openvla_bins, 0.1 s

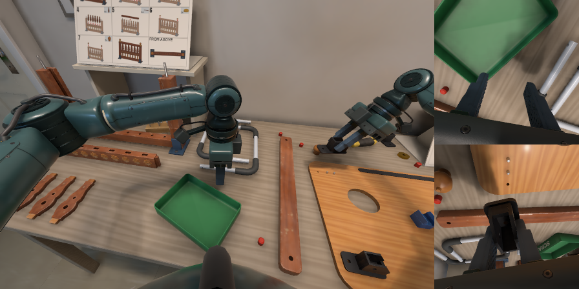R 366 -2 518, -50 66 56, 0 64 -77, 25. L 8 71 444, -1 77 64, 2 -64 77, 49. Base. Head 0 40. Camera 460, 0 -77 -64

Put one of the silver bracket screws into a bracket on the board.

128 128 128 128 128 128 0 128 128 128 128 128 128 114 135 138 121 128 128
